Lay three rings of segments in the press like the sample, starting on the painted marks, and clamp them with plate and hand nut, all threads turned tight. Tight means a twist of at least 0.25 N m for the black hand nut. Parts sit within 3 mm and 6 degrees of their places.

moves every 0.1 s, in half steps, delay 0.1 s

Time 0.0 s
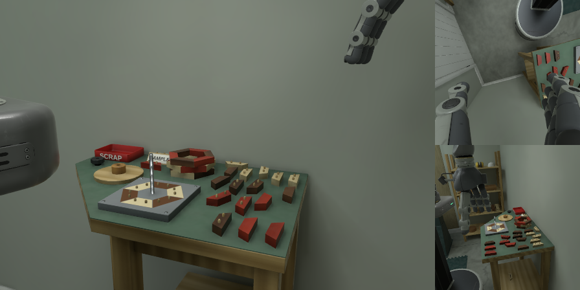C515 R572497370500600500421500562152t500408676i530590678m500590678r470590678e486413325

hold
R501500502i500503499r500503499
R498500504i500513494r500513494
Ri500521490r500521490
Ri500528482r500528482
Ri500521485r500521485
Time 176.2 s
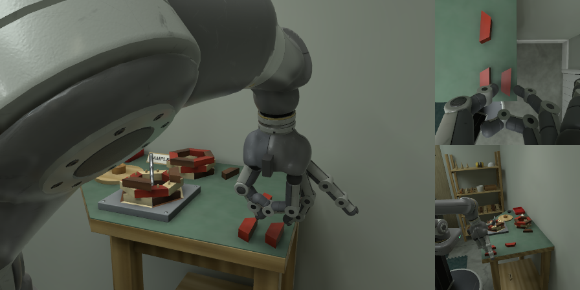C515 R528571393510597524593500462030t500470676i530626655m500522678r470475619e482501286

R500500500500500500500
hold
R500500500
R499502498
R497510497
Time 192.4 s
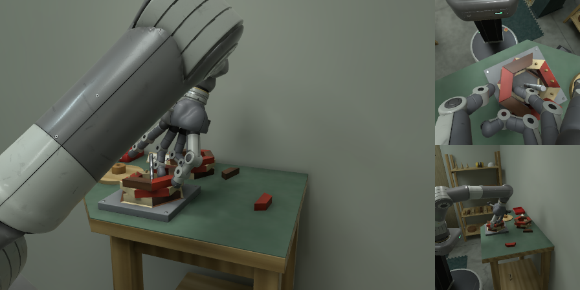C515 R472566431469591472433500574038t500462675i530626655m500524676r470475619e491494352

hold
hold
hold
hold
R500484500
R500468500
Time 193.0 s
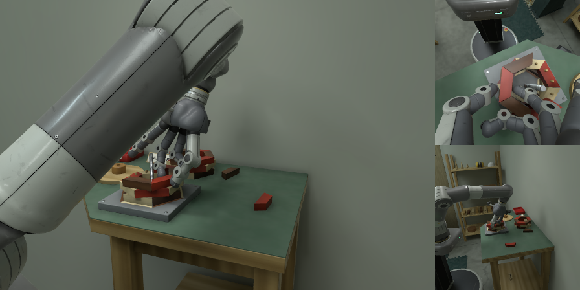C515 R472566431469591472433500574032t500467676i530626655m500523678r470475619e491494352

R500452500e484486500
R508446501499498498500e484486503
R537464502500492497500
R570486507505486496500
R604498510506480495500
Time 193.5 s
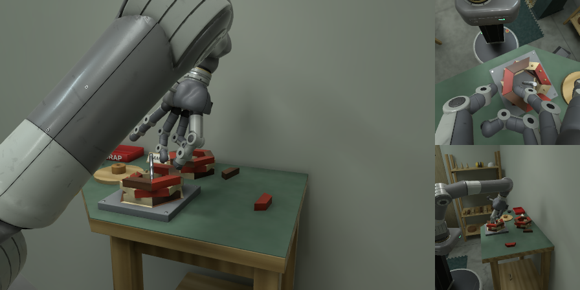C515 R475555431471591472431500572032t500467676i530626655m500523678r470475619e488491352

R624502511506476492500
R632512512508474491500
R635528512509474492500e525532523
R631556510509474492500e538546520
R618576511509476492500e539550514
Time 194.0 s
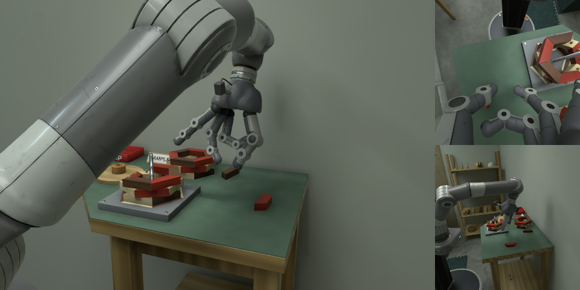C515 R509557434482595473417500555032t500467676i530626655m500523678r470475619e491495359

R583566507508482493500e532542506
R545544503505490496500
R518522503
hold
R500500500
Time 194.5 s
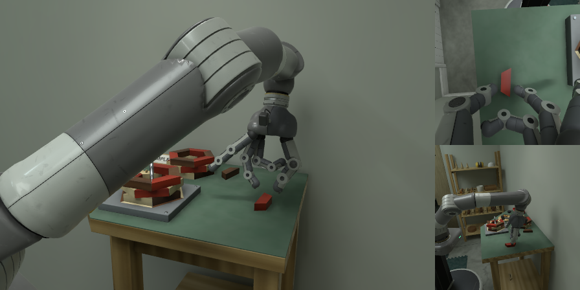C515 R528571436488596476410500544032t500467676i530626655m500523678r470475619e498505361

hold
R500502500
R498510501502498499500
R498516501
R500522500
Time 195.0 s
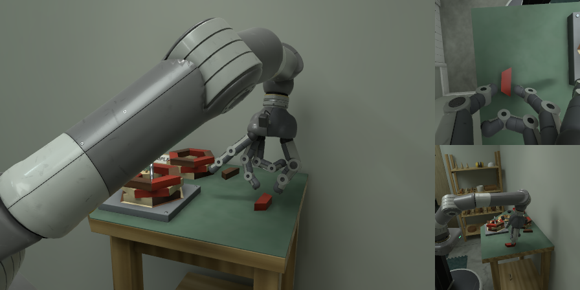C515 R528572436489597477410500543032t500467676i530626655m500523678r470475619e498505361

R500526500
R500524500500498500500
R500518500
R500510500
R502504499
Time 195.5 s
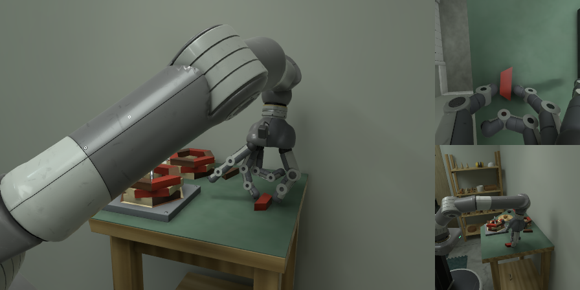C515 R528578436490597476409501542032t500467676i530626655m500523678r470475619e500507360

hold
hold
hold
Rt500506500m500489497
hold
Rm500489497
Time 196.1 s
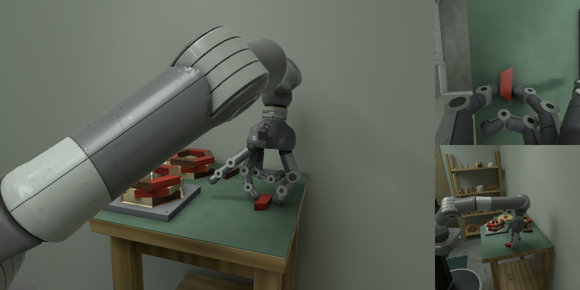C515 R529579436490597477409500542026t500469676i530626655m500519677r470475619e500507360

Rt500503500m500490498
Rt500505499m500490497
Rt500507499
R500502500t500510498
Rt500512497
Rt500514497
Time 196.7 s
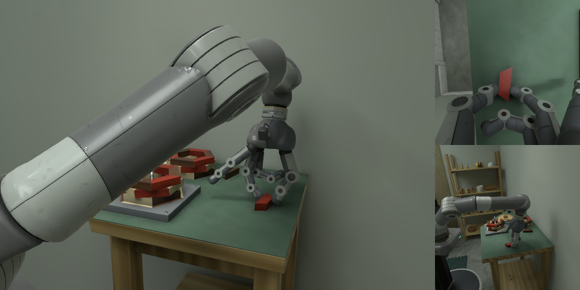C515 R529579436490597477409501542019t500471677i530626655m500514676r470475619e500507360

Rt500514496
hold
hold
R500490500
R497472500501500502500
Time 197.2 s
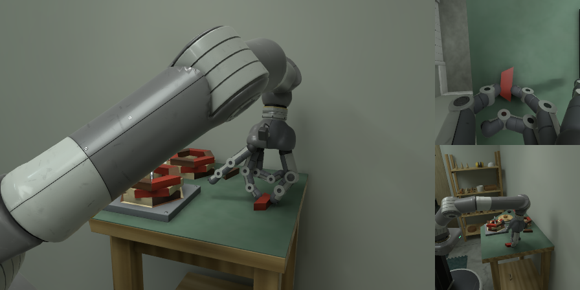C515 R529579436490597477409500542019t500475676i530626655m500517677r470475619e500507360

R484438500501498502500e482474500
R467406499500494500500e466458501
R428388502500484500500e448440498
R391388506500476500500e435430493
R368406504499470498500e435434490
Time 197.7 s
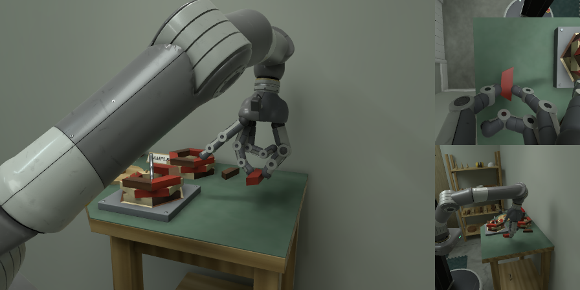C515 R520560436490597477407499536019t500476676i530626655m500518677r470475619e493498360

R361434505497468500500e443448489
R361466505498470501500e455462491
R358490505498470501500e465472493
R359500503498468501500e472480501
R359500503500468503500e475484508
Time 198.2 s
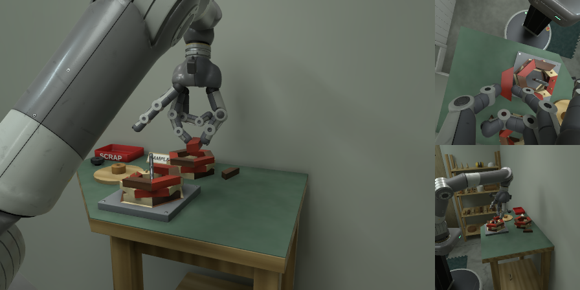C515 R483544438499597475400501508019t500476676i530626655m500518677r470475619e478484357

R362506504500470503500e478490517
R369514506500472503500e483498526
R398538505500478503500e498510528
R433560503500484503500e515518527
R469558501e523520520
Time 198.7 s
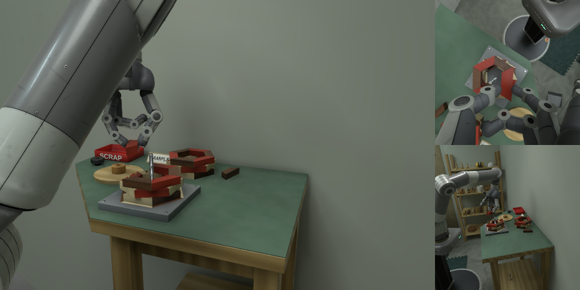C515 R448548438506597475402501481019t500476676i530626655m500518677r470475619e473482362

R490542501e522518510
R500520500501500502500
R500506500
hold
hold
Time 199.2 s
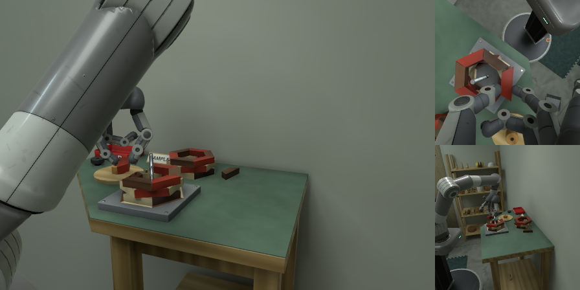C515 R444558439506597475403500477019t500476676i530626655m500518677r470475619e476486364

R504508499500502500500
R506518498500504500500
R507520499500504500500
R507516499
R508512501
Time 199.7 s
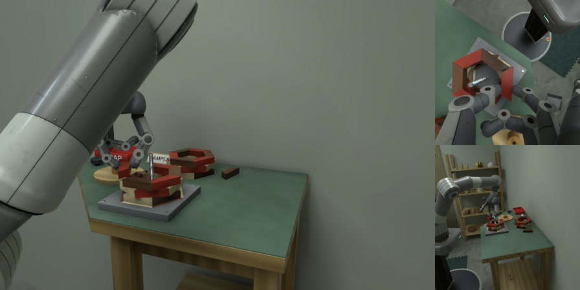C515 R444561438506597475402500479019t500476676i530626655m500518677r470475619e478487365

R510510502
R507506502
R503506500
R500506500
R500508500
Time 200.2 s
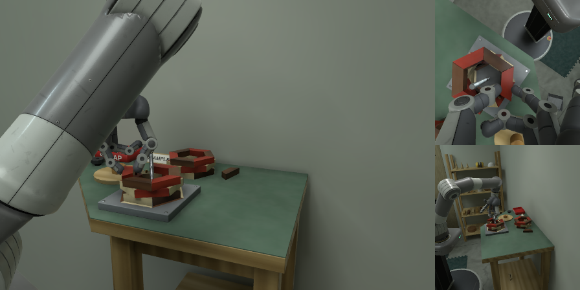C515 R446563439505597475402500479019t500476676i530626655m500518677r470475619e479488365

R500508500
R500506500
R500504500
hold
hold
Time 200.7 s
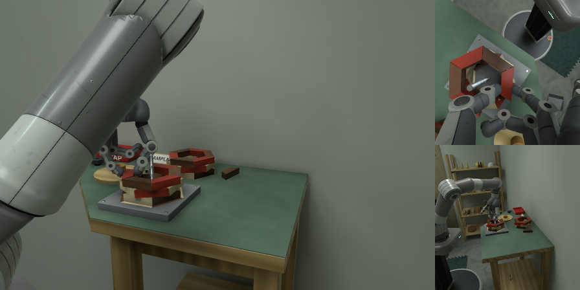C515 R446565439506597475402500479019t500476676i530626655m500518677r470475619e479488365

Rt500490500m500507500
Rt500487499m500510501
Rm500514504
Rt500491499m500514503
Rt500499500m500514502
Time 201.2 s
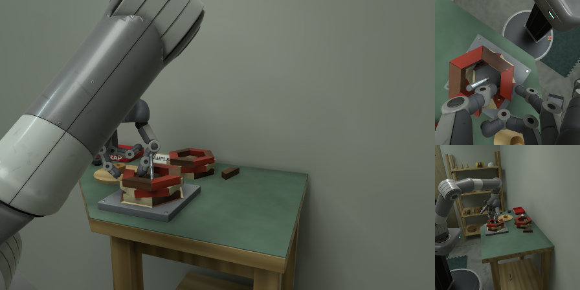C515 R446565439506597475402500479040t500465675i530626655m500528680r470475619e479488365

Rt500502501m500515502
Rt500504501m500515501
Rm500515501
Rm500515500
Rm500515499
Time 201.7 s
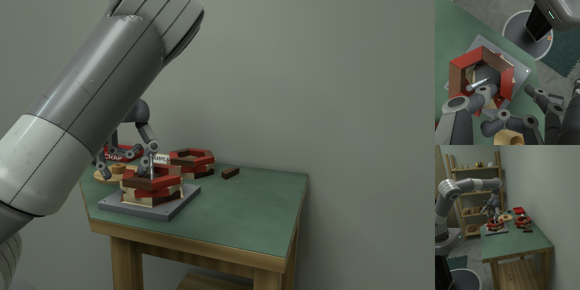C515 R446565439506597475402500479059t500467676i530626655m500549682r470475619e479488365

Rm500515499
Rm500515498
R500498500m500515498
R500484500m500515497
R502466499m500515496e493492492
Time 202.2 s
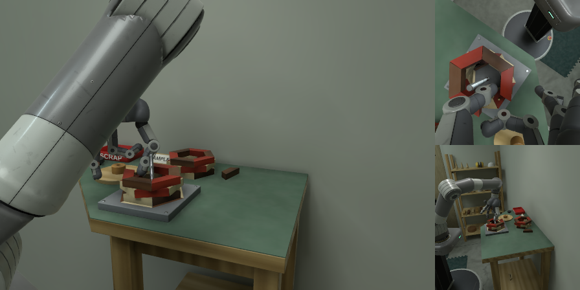C515 R446565439505597475402500479081t500467676i530626655m500572680r470475619e479488365

R502438499m500512497
R508418503501502502500m500509498
R529422512504506502500m500506499
R558440524508512501500m500505499
R588468537513518502500m500505499e517508493
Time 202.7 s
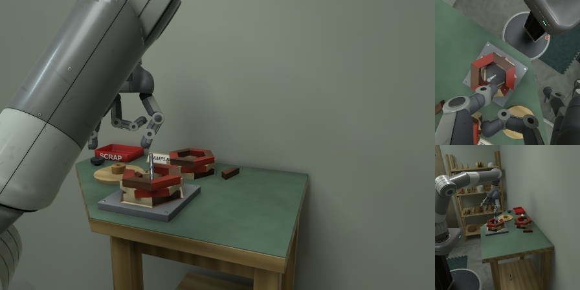C515 R451547441504597478402500483096t500467676i530626655m500587677r470475619e474483361

R605490544515522502500m500505499e534522497
R615500546517524501500m500505499e537526500
R615500546518524500500m500505499e535526501
R613502547519522497500m500505499e534526505
R613504547519524497500m500505498e532528509
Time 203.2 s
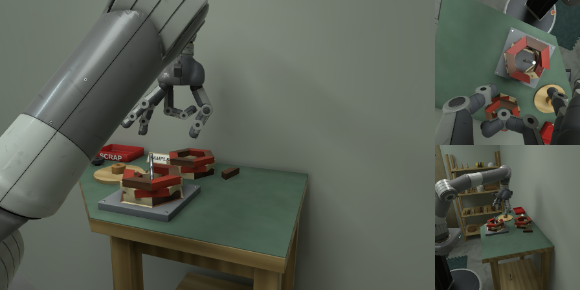C515 R480544453499600492400499504104t500467676i530626655m500595675r470475619e481488360

R612506548520524496500m500505498e530532511
R612516548520522496500m500505498e533536514
R612548548519522494500e542546511
R612580548519524494500m500504499e552556508
R607596547519524494500m500504498e553564506
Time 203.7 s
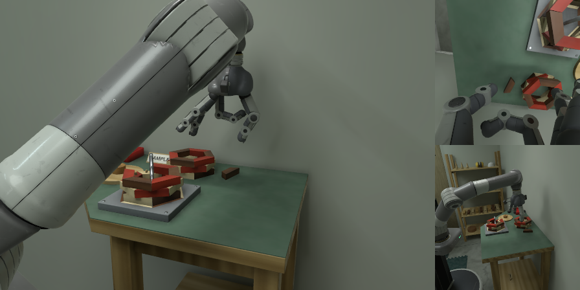C515 R511552467502600509403499526111t500467676i530626655m500602672r470475619e491498364

R598598542517520493500e548564503
R566574530513514494500e534548502
R536544517509508495500
R514518507
R504508502
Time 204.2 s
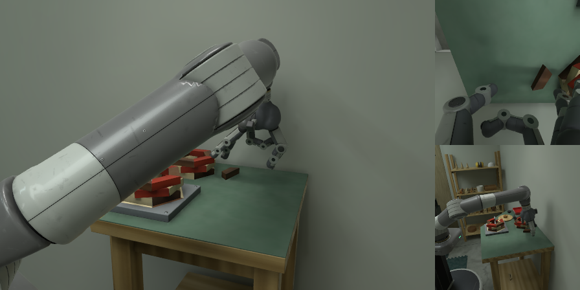C515 R530571475507598519408499539115t500467676i530626655m500605671r470475619e501511367

hold
hold
Rt500511500
Rt500519496
Rt500525489
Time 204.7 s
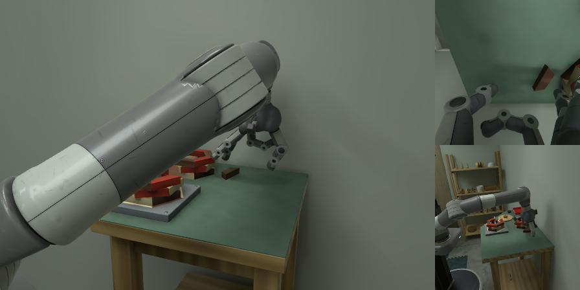C515 R530571475508598519408500539111t500471676i530626655m500605671r470475619e501512366

Rt500525488
Rt500523487
Rt500518490
Rt500516492
Rt500514493
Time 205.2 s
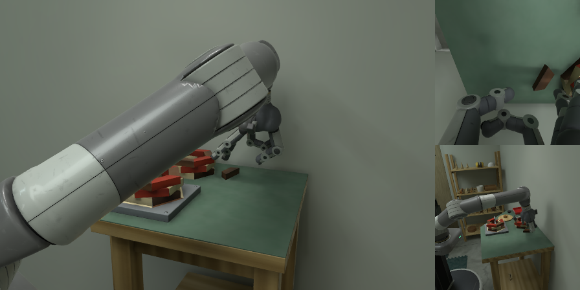C515 R530571475508598519408500539079t500503661i530626655m500605671r470475619e501512366

Rt500513493
Rt500510495
hold
hold
R500508500
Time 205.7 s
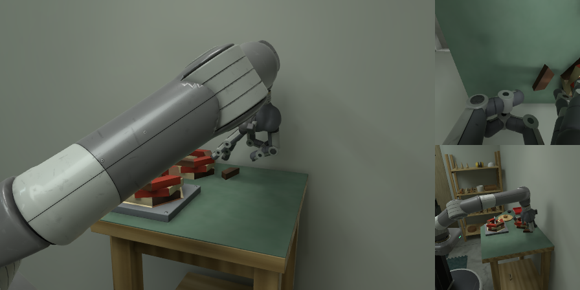C515 R530571475508598519408500539064t500518654i530626655m500605671r470475619e501512366

R497516500
R499520498
R499522498
R500520500
R500518500
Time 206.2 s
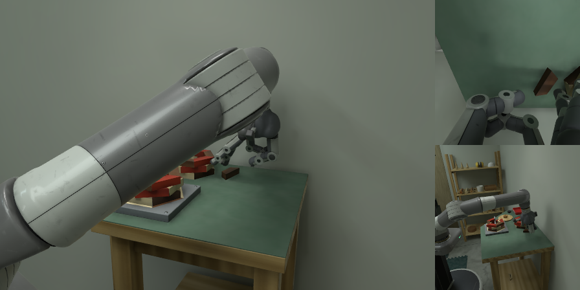C515 R530576475508598519408500539063t500519654i530626655m500605671r470475619e502513366

R502514499
R502512499
R506506498
R512504492m500499501
R522502486m500496503
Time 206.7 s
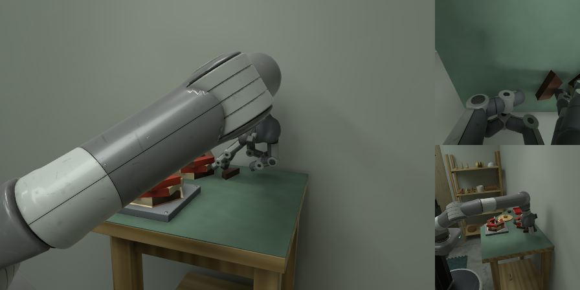C515 R530579475508598520408499539065t500519654i530626655m500607669r470475619e503514365

R528500481499500498500m500495504
R530500479e508506491
R527502482m500492505
R522504486m500491505
R518502490m500494503
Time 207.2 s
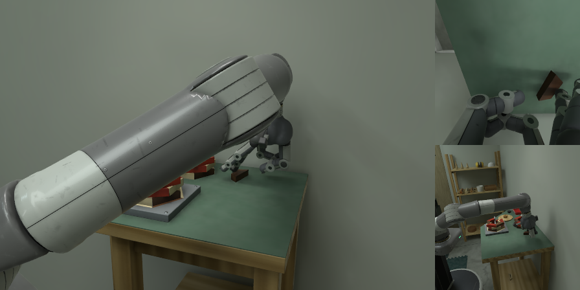C515 R537579470507598520408499539066t500519654i530626655m500608670r470475619e505515362

R509500495m500497502
R504496499m500499500
R500486500m500500499
R498476501m500503497
R498470501m500502499
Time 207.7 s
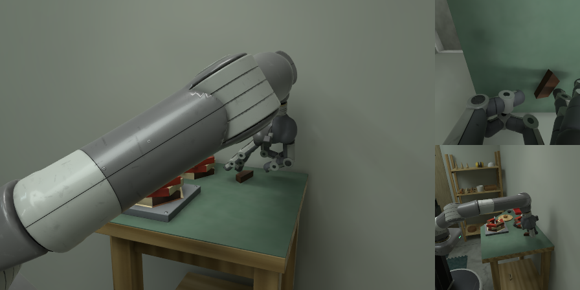C515 R539576469508598519408500539063t500519654i530626655m500605671r470475619e505515361

R498470501m500501500
R500476500m500498501
R500482500m500498501
R500490500
hold
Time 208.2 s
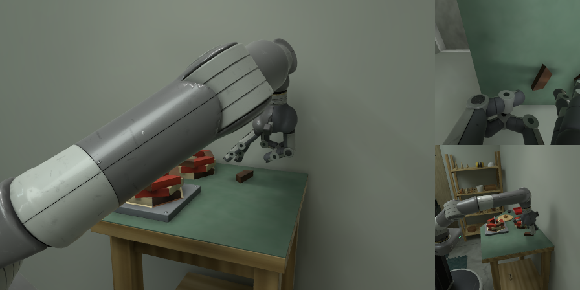C515 R539570469508598519408500539064t500519654i530626655m500606670r470475619e502512363

hold
Rt500492507m500493504
Rt500480515m500491505
Rt500480515m500486507
Rt500479513m500486506
Rt500480509m500485506
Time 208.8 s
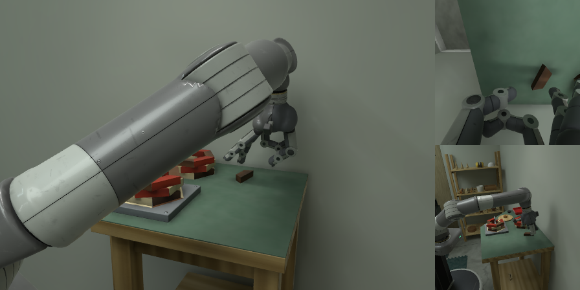C515 R539570469508598519408500539069t500503666i530626655m500595676r470475619e502512363

Rt500482506m500485505
Rt500483505m500485505
Rt500483503m500485504
Rt500484502m500485503
Rt500486502m500485503
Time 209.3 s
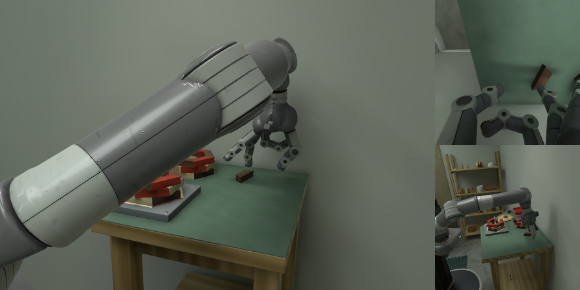C515 R539570469508598519408500539071t500479675i530626655m500573683r470475619e502512363

Rt500491501m500485502
Rm500485501
R499500498500502500500m500485501
R497500497498510501500m500485500
R492498494497522503500m500485500e498498501
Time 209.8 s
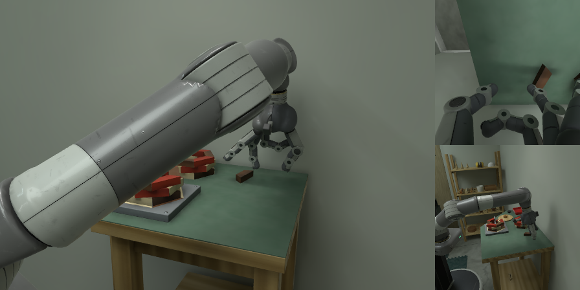C515 R539570469508598519409500540060t500468676i530626655m500552686r470475619e502511363

R484500488495548504500m500487499e494490502
R477500480492572507500m500490499e485482508
R474498480489586509500m500493499e479482518
R476498481491590511500m500494498e483488523
R476500484494592511500e487494519
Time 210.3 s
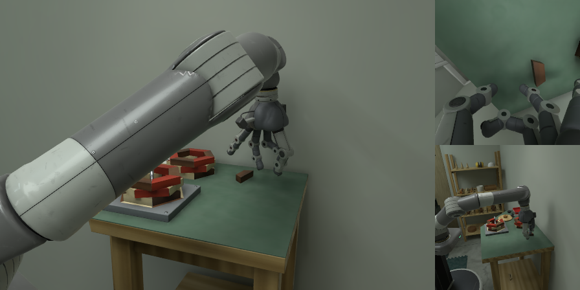C515 R534570464510599507448499585044t500468676i530626655m500535685r470475619e499508365

R475500487496594514500m500496498e490498516
R476500491499594514500m500496498e496502511
R480500496501592513500m500496498e501504504
R480500499503590513500m500496498e506504495
R480500502505588512500m500496498e509502486
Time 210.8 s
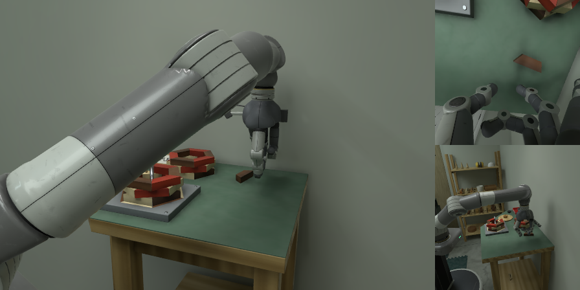C515 R527570462500600500534500594037t500468676i530626655m500528682r470475619e498508368

R483500505506586510500m500496498e500490482
R485500508508584509500m500496498e480466483
R482500510509582508500m500497498e463446485
R481498514512582505500e448436489
R482498519514586504500e434432497
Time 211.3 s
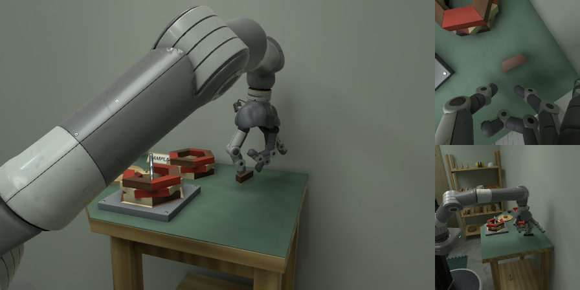C515 R522570464495599510592500540032t500468676i530626655m500523679r470475619e494501364

R484498522514588501500e420432509
R486500526513586499500e412438521
R486502526511580498500e414452530
R488504526510572496500e429468528
R490504519507550496500e450482522
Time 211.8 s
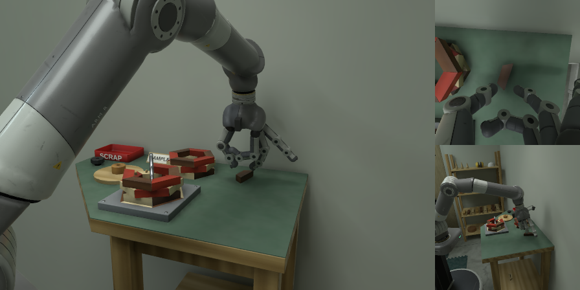C515 R518570471508597521592500462031t500468676i530626655m500522678r470475619e473485368

R495506512505530496500
hold
hold
R500500500500500500500
hold
hold
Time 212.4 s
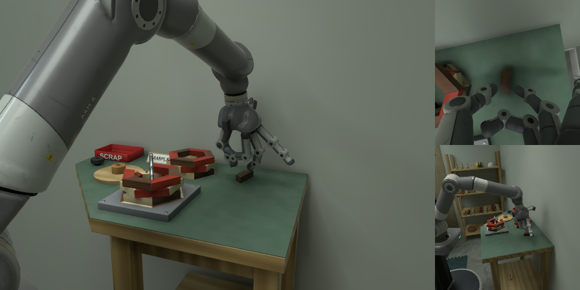C515 R518571473514597521583500444031t500468676i530626655m500522678r470475619e466483372

R500508500
R498518501502498499500
R498524501
R500524500
R500522500
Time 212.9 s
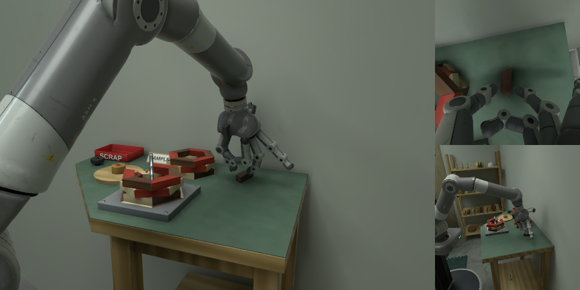C515 R517575474515596522583500445031t500468676i530626655m500522678r470475619e466483372

R500518500
R500510500
R500506500
hold
hold
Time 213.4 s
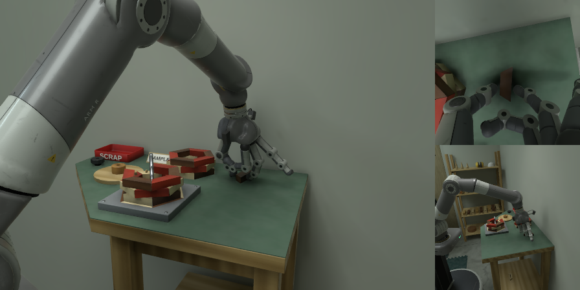C515 R517579474514596522583500444031t500468676i530626655m500522678r470475619e467484373

hold
Rt500506500m500488496
hold
Rm500488497
Rt500504499m500490497
Rt500506499m500489497
Rt500508498
